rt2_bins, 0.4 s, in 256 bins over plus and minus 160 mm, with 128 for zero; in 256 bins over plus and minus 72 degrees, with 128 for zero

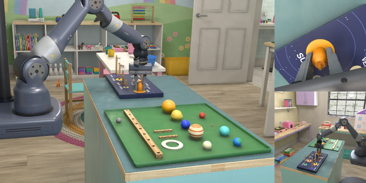R 565 205 43, 0 0 -100, -98 19 0, 27. Base. Camera 104 -1400 523, 26 92 -29, 97 -26 3

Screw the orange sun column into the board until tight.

0 128 128 127 128 128 44 206 128 128 128
